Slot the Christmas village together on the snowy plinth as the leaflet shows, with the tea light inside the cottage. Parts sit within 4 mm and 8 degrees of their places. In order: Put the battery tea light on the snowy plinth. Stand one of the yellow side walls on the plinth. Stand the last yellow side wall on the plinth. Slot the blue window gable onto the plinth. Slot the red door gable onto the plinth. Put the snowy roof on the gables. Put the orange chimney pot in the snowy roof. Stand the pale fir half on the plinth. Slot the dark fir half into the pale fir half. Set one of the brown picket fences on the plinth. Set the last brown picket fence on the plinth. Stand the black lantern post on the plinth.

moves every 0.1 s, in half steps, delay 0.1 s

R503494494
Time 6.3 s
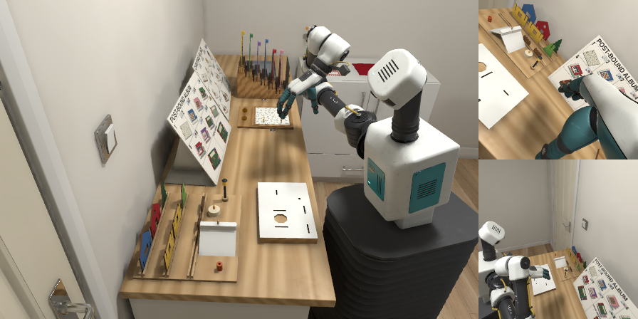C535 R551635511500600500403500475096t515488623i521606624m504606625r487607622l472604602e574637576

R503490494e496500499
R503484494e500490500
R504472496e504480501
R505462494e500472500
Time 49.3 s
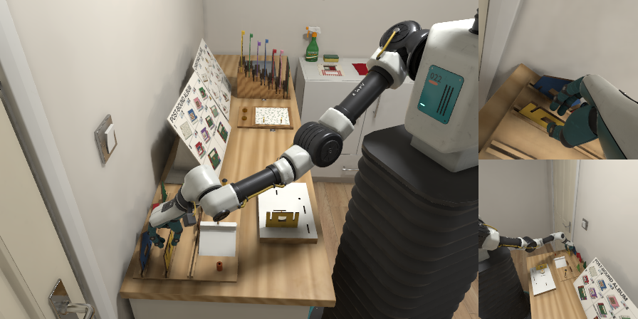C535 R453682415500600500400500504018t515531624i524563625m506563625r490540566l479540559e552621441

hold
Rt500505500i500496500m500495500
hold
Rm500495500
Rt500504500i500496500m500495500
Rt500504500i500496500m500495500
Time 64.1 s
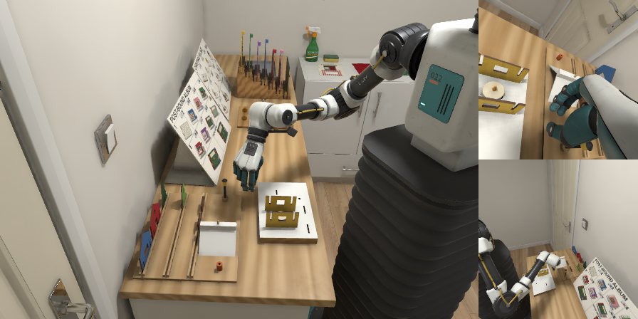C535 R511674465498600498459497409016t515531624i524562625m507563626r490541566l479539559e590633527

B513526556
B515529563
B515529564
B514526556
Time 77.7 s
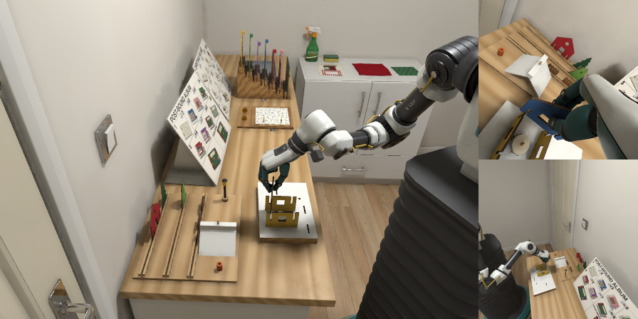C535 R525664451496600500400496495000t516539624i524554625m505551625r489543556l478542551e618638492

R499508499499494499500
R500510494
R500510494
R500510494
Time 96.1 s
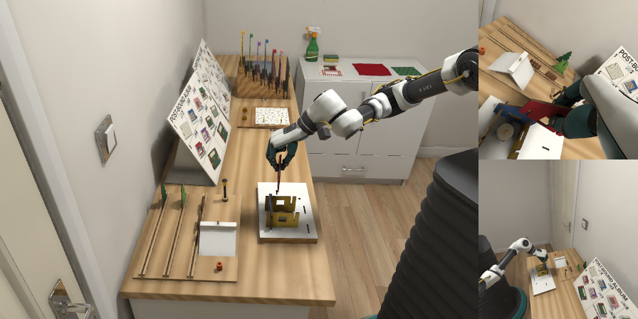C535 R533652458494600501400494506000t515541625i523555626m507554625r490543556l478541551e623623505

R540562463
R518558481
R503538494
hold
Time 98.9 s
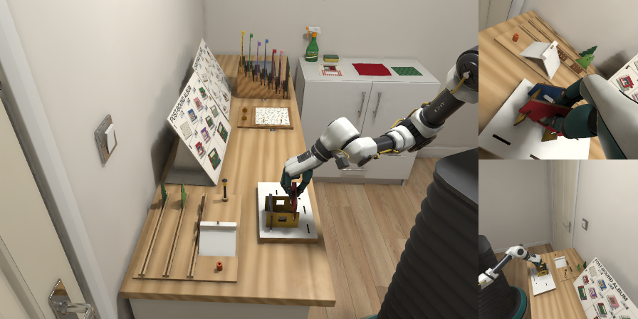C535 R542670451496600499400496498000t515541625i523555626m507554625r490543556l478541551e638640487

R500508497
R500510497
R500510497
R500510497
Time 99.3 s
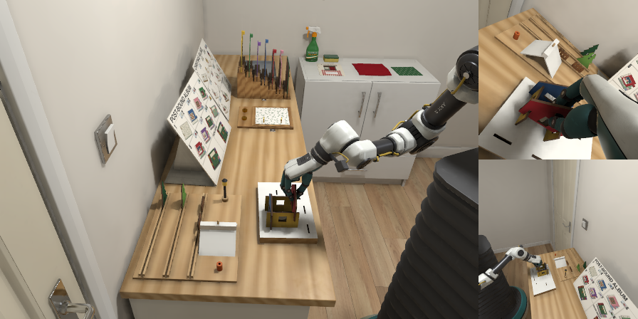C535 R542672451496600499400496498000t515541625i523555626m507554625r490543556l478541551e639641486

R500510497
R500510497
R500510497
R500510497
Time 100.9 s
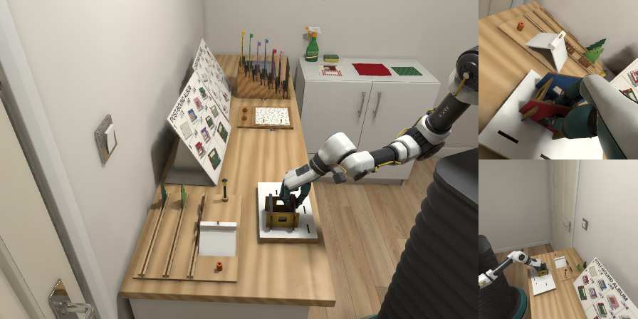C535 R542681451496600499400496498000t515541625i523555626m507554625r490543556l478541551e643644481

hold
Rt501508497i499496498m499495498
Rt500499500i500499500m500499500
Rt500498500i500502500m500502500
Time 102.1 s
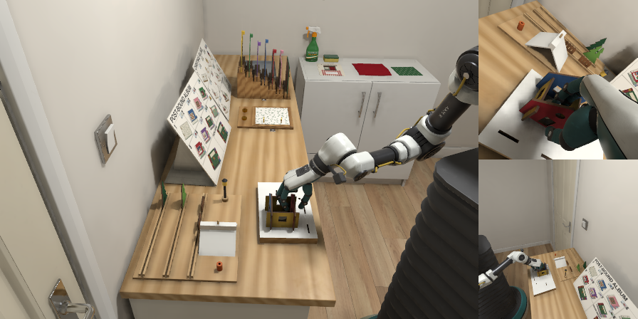C535 R543681451496600499400496498029t515525624i524569625m506569625r490541562l479539556e643644481

R500456497l500500502
R497426494500498500500
R494404492500494500500l501500502
R488412481500484500500
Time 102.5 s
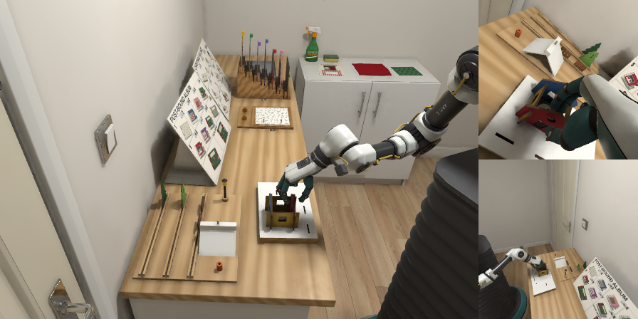C535 R542672450496600499400496497028t515526624i524568625m506569625r490540566l478539558e640642485

R479440467500472500500
R470472456500462497500
R466486452500460497500
R466494452501458499500
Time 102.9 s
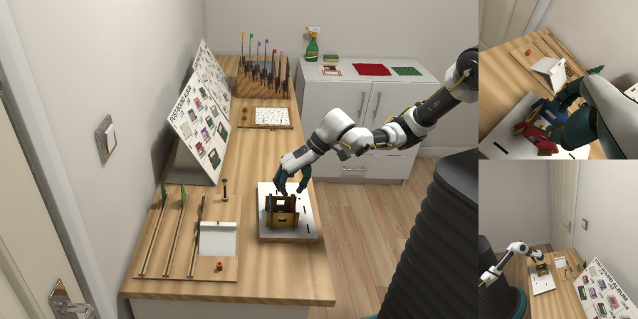C535 R538662444497600498402497478028t515526624i524568625m506569625r490540566l479539559e631639488

R467498450500458500500
R469500451500458500500
R467500453500460500500
R467502453500460500500
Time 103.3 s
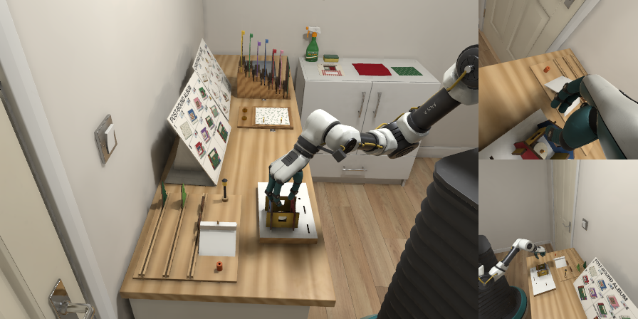C535 R532662435498600498412498452028t515526624i524568625m506569625r490540566l479539559e623642481

R467502453500460500500
R469504451500460500500
R469504451500458500500
R469506451501458499500
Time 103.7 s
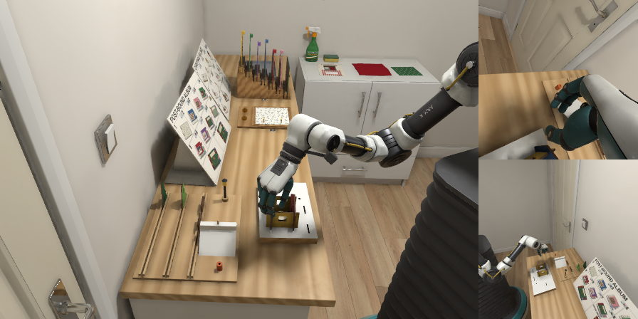C535 R525663427499600498428498431028t515526624i524568625m506569625r490540566l479539559e614643471

R467506453500458500500
R470506453500460500500
R470506456501460501500
R479502464501470501500
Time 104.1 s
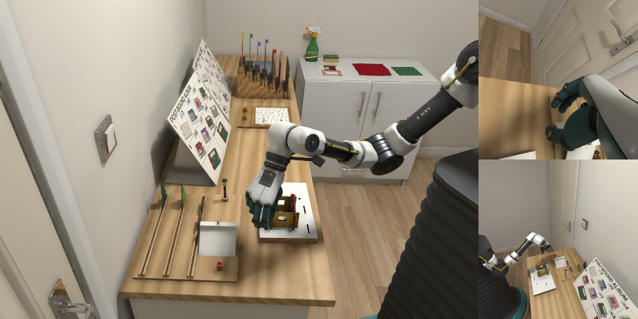C535 R519665418500600499450499414028t515526624i524568625m506569625r490540566l479539559e603641460

R489500479500484500500
hold
hold
hold
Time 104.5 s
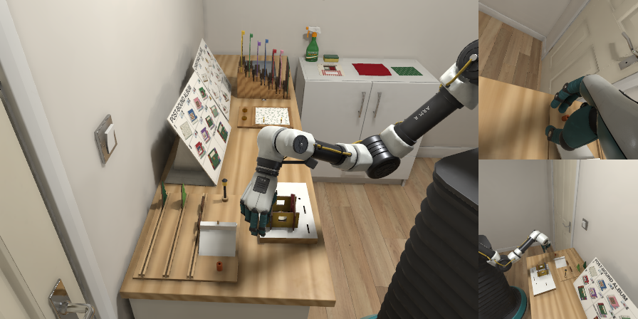C535 R517666414500600499459499409028t515526624i524568625m506569625r490540566l479539559e598639454

hold
hold
R504496501
hold
hold
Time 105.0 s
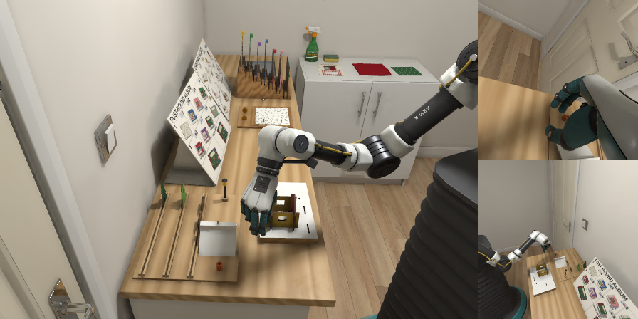C535 R517666415500600499459499409028t515526624i524568625m506569625r490540566l479539559e598639454

hold
hold
B501493500
B504481500
B508467501
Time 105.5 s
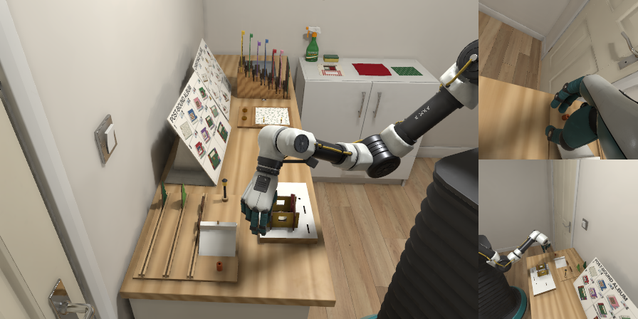C535 R517666415500600499459499409028t515526624i524568625m506569625r490540566l479539559e598640455

B510457501
B511449501
B512446500
B512448501
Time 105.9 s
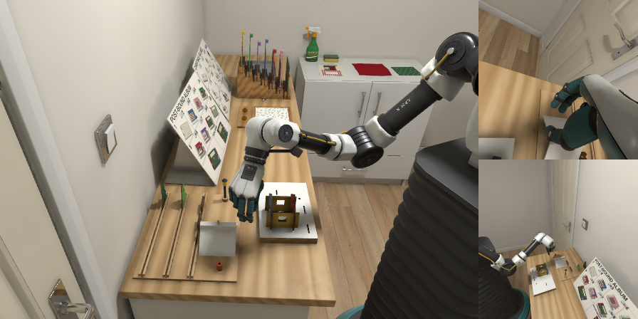C535 R507666429500600499459499409028t515526624i524568625m506569625r490540566l479539559e589639469

B511454501
B508464501
B505477500
R508494491
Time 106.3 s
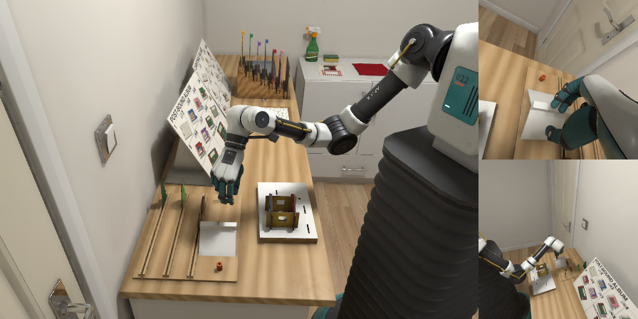C535 R495666445501600499459499409028t515526624i524568625m506569625r490540566l479539559e577640484

hold
hold
hold
hold
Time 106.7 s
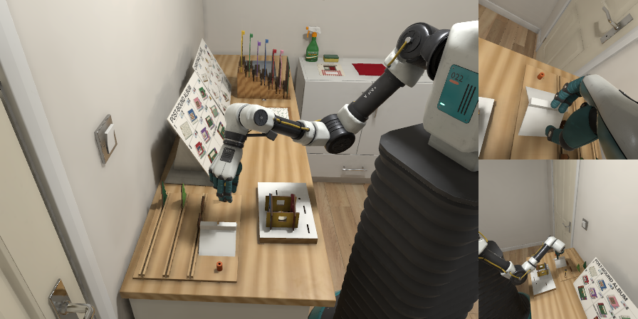C535 R495665445500600499459499409028t515526624i524568625m506569625r490540566l479539559e576640486

hold
hold
hold
hold
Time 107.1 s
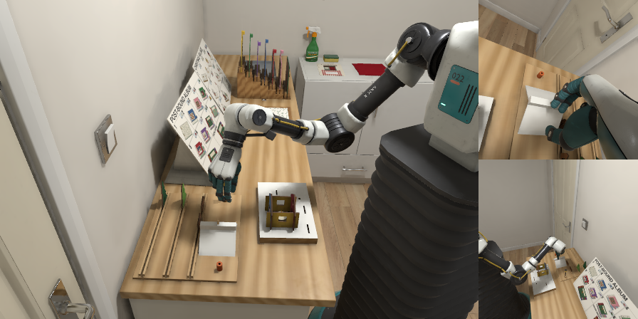C535 R494666447500600499459499409028t515526624i524568625m506569625r490540566l479539559e576639487

R492506482501486501500
R480518465501472501500
R470524453500462500500
R470526450501460501500
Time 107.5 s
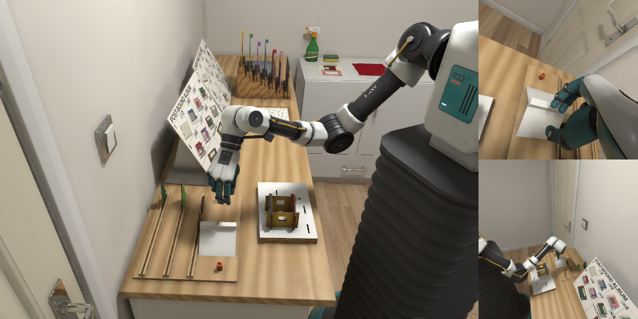C535 R493668444500600499467499406028t515526624i524568625m506569625r490540566l479539559e573638483

R472524454501462501500
R477520457501466501500
R486510474501478501500
hold
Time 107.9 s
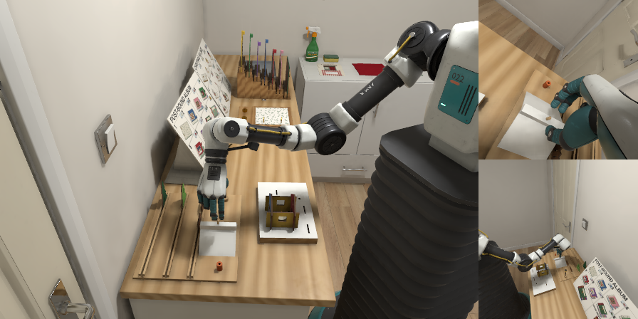C535 R487673435500600500492500400028t515526624i524568625m506569625r490540566l479539559e564631471

hold
R504496498
hold
R503504497
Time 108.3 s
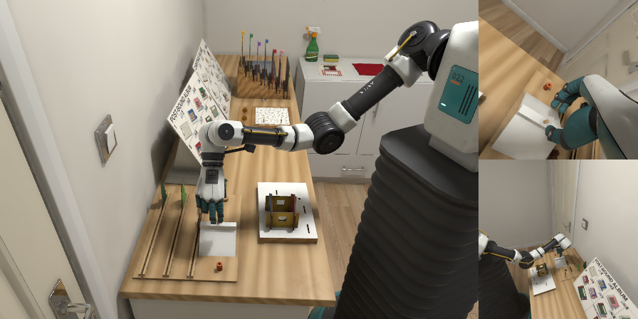C535 R486674434500600500496500400028t515526624i524568625m506569625r490540566l479539559e562629470

R503514500500502500500
R503524500
R503522500499502501500
R503522500
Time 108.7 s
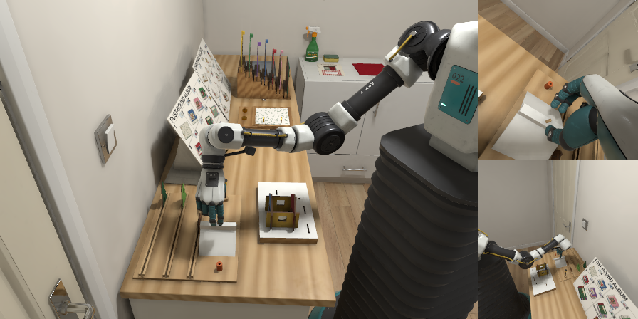C535 R486677434500600500495500400028t515526624i524568625m506569625r490540566l479539559e563630469

R503524500
R503526500
R501520499
R501512499
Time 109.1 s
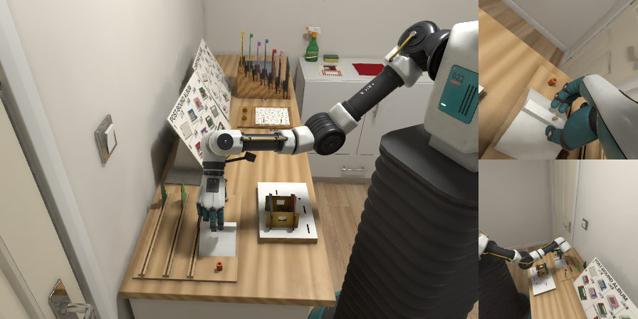C535 R486682434499600500494500400028t515526624i524568625m506569625r490540566l479539559e563630469

hold
hold
hold
Rt500504500i500495500m500496500
hold
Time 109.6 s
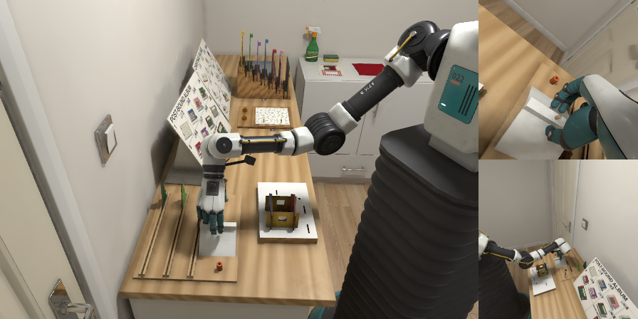C535 R486684434499600500495500400028t515526624i524568625m506569625r490540566l479539559e563630469

Rt500504500i500495500m500496500
Rt500504500i500495500m500496500
Rt500504500i500495500m500496500
Ri500495500m500496500
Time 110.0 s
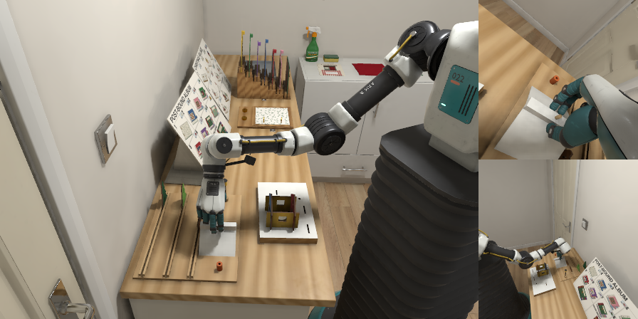C535 R486684434499600500495500400018t515530624i524563625m506564625r490540566l479539559e563630469

Rt500499500i500495500m500496500
Ri500500499m500496500
Rm500495500
Ri500501500m500495500
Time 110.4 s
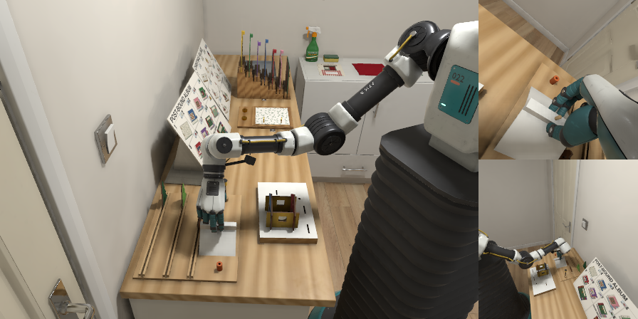C535 R486684434499600500495500400014t515530625i524559626m506559625r490540566l479539559e563630469

Rt501507499i499496500m500498499r500500499
Rt501515496i499492498m500496497r500500497l500500498
R503492500t502520494i498490497m500494496
R504468501t501518494r500500497l501500497
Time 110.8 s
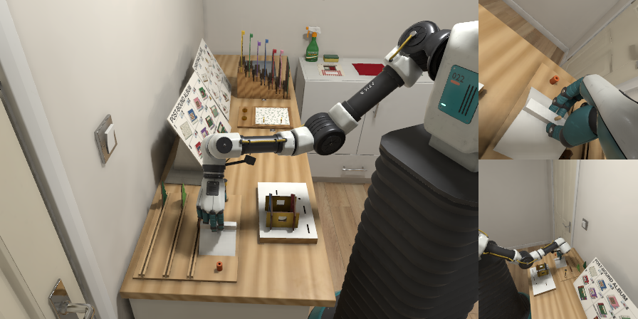C535 R486684434499600500495500400012t515531624i524558625m506558625r490540565l479539559e563630469

R509440505i498491497m499492496r500500497
R522416521r500500497l501501497
R540408543r500500497
R559414563
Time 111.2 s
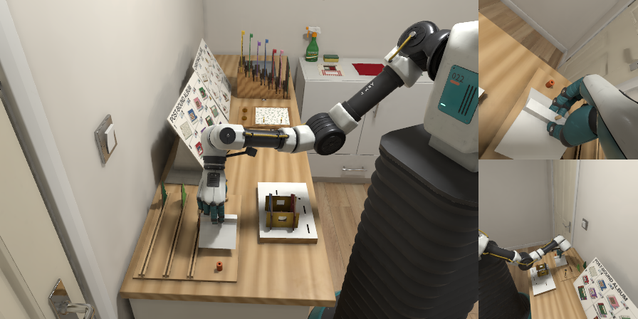C535 R487675435499600500494500400011t515532624i523558625m506558625r490540562l479539556e564631472

R573428571r500500497l500500498
R589444569500498497500
R601456559500496497500
R613468537r499501498l500501498
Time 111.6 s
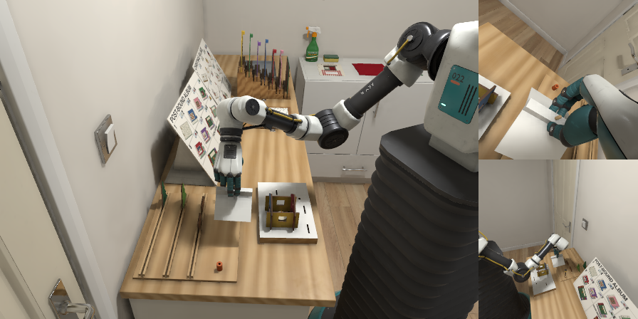C535 R500661448498600500495500400011t515532624i523558625m506558625r491540558l479540553e572636490

R621480517
R623494497499498499500
R617508486r500502499l500501499
R586526485
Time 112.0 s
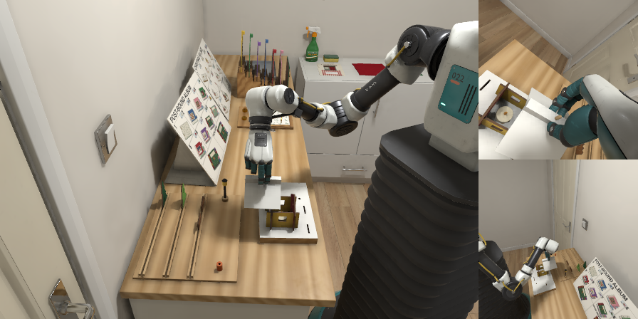C535 R522657453499600500496500400011t515532624i523558625m506558625r490541557l479541551e586638509

R549536489
R520530494
hold
hold
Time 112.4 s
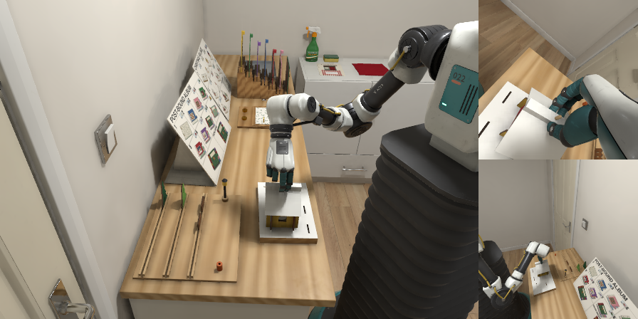C535 R534663451499600499497499400011t515532624i523558625m506558625r490542556l478542551e597641511

hold
hold
hold
hold
R498498496
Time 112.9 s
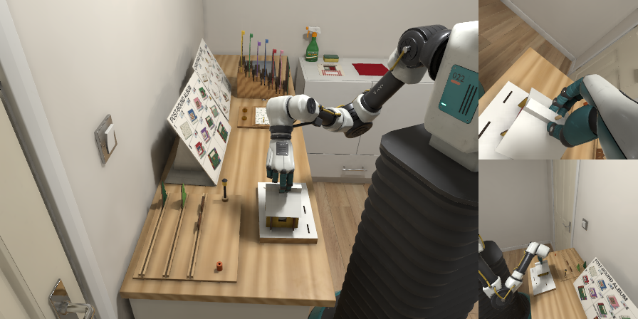C535 R534663451499600499497499400011t515532624i523558625m506558625r490542556l478542551e597642511

hold
hold
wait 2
R501502496500500497500
R501506496498500493500
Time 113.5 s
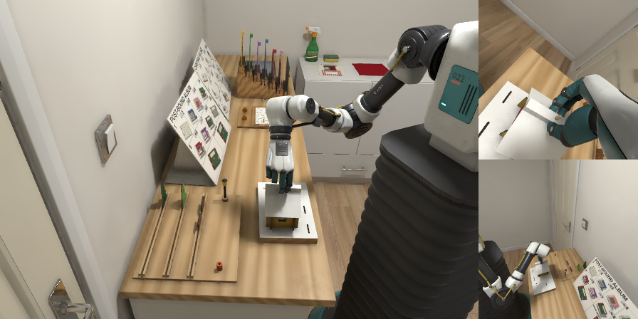C535 R534663451499600499497499400011t515532624i523558625m506558625r490542556l478542551e597642510

R501508496
R500508497
R500508497
R503508497
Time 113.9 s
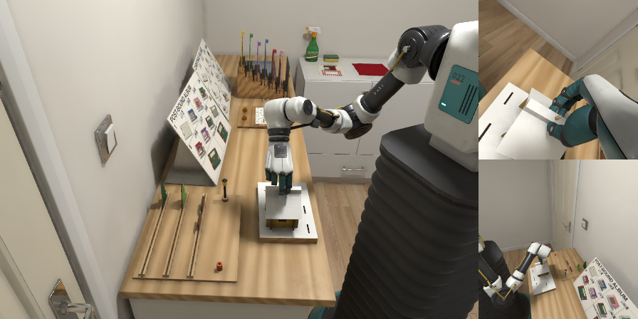C535 R534665450502600498497499400011t515532624i523558625m506558625r490542556l478542551e597642510

R503506497
R501506499
hold
hold
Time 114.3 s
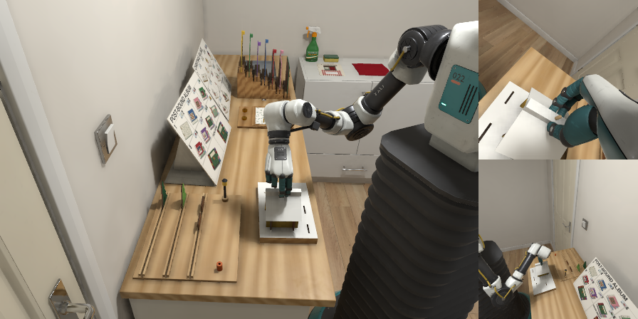C535 R534667450502600498497498400011t515532624i523558625m506558625r490542556l478542551e598643509

hold
R501500499t501509497i499495498m500496498
Rt500501500i500499500m500499500
Rt500498500i500502500m500502500
Rt500496500i500504500m500504500
Rt500494500i500509500m500508500r500499502l500499501
R500498497i500509500m500508500r500499504l500499503
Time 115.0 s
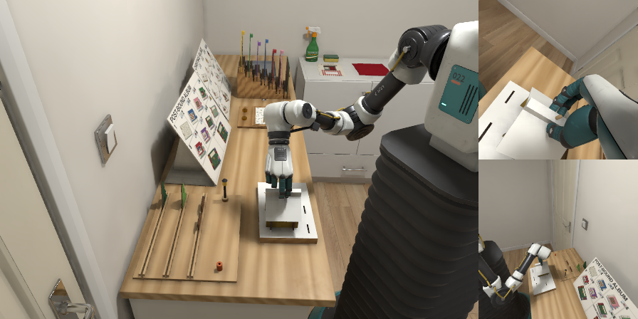C535 R534667451502600499497499400017t515529624i523561625m506561625r490542556l478542551e598643509

Rt500498500i500506500m500505500l501498506
Ri500501500r500499506l500500504
R500486497r500499505l500500502
R501462499t500501500r500499505l500500502
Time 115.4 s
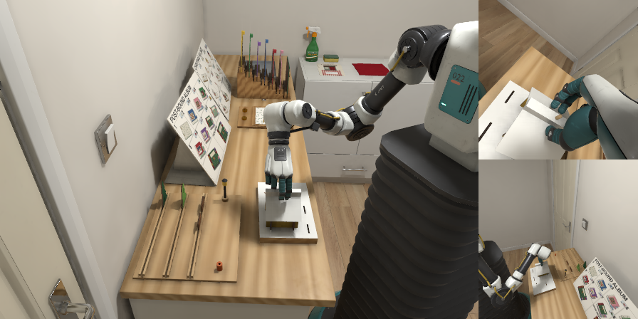C535 R534667450502600498497499400027t515526624i523568626m506567625r490541562l478540556e598643509

R490446488500502500500r500500502
R468454467500506500500r500500502
R444478442500510500500l500500502
R430506426501512501500
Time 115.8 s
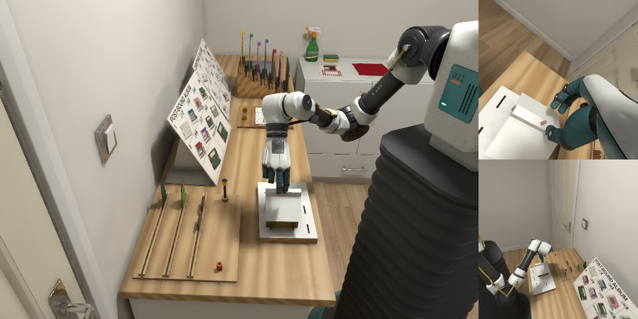C535 R530660447502600498494498400026t515526624i523567626m506567625r490540565l478540557e593642507

R424526420501512501500
R425538422501512501500l501499501
R425544425501514501500
R426546427503514503500
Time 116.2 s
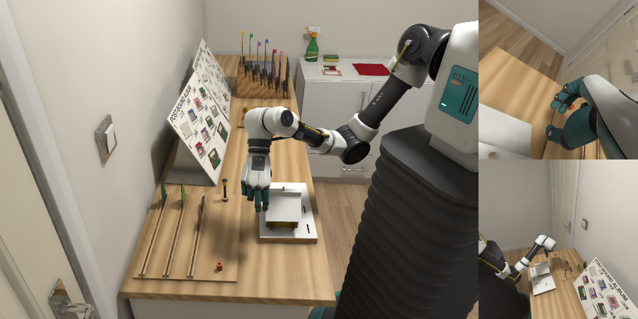C535 R515665432502600498486499401026t515526624i523567626m506567625r490540566l479539559e586646480

R426548427503514503500
R426548427502514504500
R428550427502514504500
R431548430502514504500
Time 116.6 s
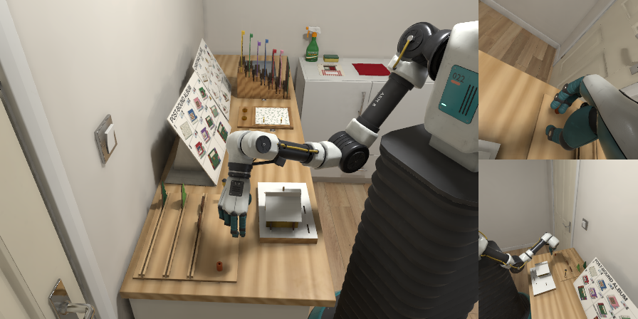C535 R501675419502600499477500403026t515526624i523567626m506567625r490540566l479539559e579641462

R437544438502512504500
R450534451502510504500
R468524467
R485510483
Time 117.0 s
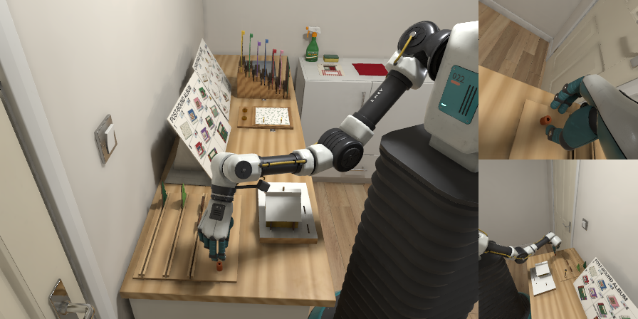C535 R490683407501600500471501404026t515526624i523567626m506567625r490540566l479539559e570632452

R497502497500502503500
R501498501
hold
hold
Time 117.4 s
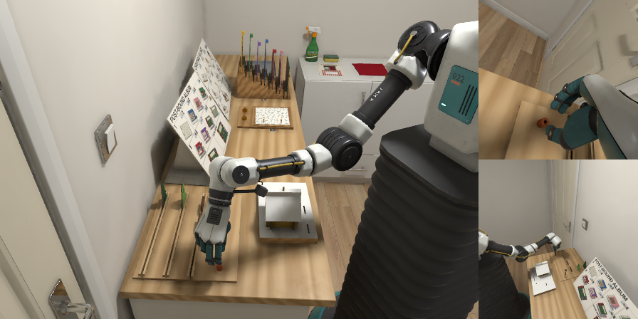C535 R488684406500600500470501405026t515526624i523567626m506567625r490540566l479539559e569630451

R500506500
R501518501499500501500
R501524501
R501522501
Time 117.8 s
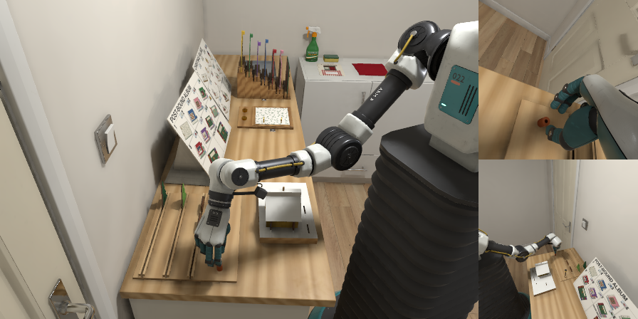C535 R488686406500600500470500405026t515526624i523567626m506567625r490540566l479539559e569630451

R501520499
R503524500
R504524498
R501518499
